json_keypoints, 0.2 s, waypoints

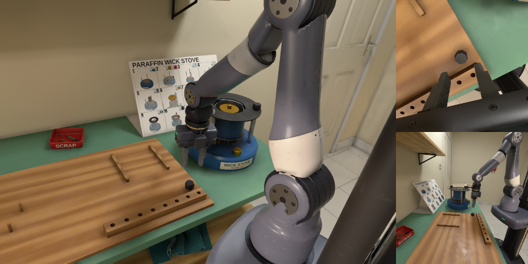R 381 -49 116, 0 0 -100, -54 -84 0, 40. Base. Camera -44 524 650, 51 -69 -51, -77 -64 10
{"arm": {"points": [380.8, -48.8, 236.0, 396.7, -23.6, 115.9, 364.4, -74.3, 116.0]}, "base": [0.0, 0.0, 0.000]}

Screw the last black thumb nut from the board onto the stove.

{"arm": {"points": [379.8, -47.1, 201.5, 393.9, -19.5, 81.8, 367.6, -73.5, 81.3]}}
